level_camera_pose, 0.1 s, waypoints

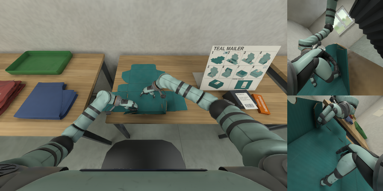R 26 585 364, 0 100 0, -99 0 15, 60, tips 13 -11 102, 13 88 104, 6 36 62. L -51 574 253, 49 86 -13, -87 50 -1, 0, tips 14 -33 90, 16 -42 91, 5 -37 57. Base. Head 0 52. Camera 596, 0 84 54, 100 0 0
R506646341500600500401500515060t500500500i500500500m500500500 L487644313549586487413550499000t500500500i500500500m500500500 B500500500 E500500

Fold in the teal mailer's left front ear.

R507649341501600500401501516045t501505501i501486504 L486640319550586488413550499000t501494497i501505497 E498499
